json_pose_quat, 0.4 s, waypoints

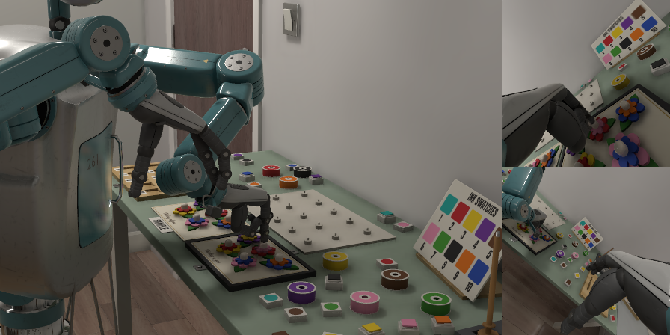R 360 -324 264, 0 0 -100, 86 50 0, 96, tips 15 -12 123, 21 106 124, 4 106 125. L 441 66 44, 27 22 -94, -72 -60 -35, 0, tips 21 -44 80, 18 -48 125, 6 -44 74. Base. Camera 562 -1302 564, -10 96 -27, 99 10 0
{"right": {"position": [0.360, -0.324, 0.264], "rotation": [0.001, 0.498, 0.867, 0.002], "gripper": 0.096, "thumb": [0.015, -0.012, 0.123], "index": [0.021, 0.106, 0.124], "middle": [0.004, 0.106, 0.125]}, "left": {"position": [0.441, 0.066, 0.044], "rotation": [0.160, -0.892, 0.415, -0.076], "gripper": 0.000, "thumb": [0.021, -0.044, 0.080], "index": [0.018, -0.048, 0.125], "middle": [0.006, -0.044, 0.074]}, "base": [0.000, 0.000, 0.000]}

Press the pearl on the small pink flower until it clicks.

{"right": {"position": [0.361, -0.324, 0.263], "rotation": [0.001, 0.498, 0.867, 0.001]}, "left": {"position": [0.440, 0.066, 0.029], "rotation": [0.158, -0.892, 0.417, -0.072], "thumb": [0.022, -0.044, 0.080], "index": [0.016, -0.050, 0.126]}}
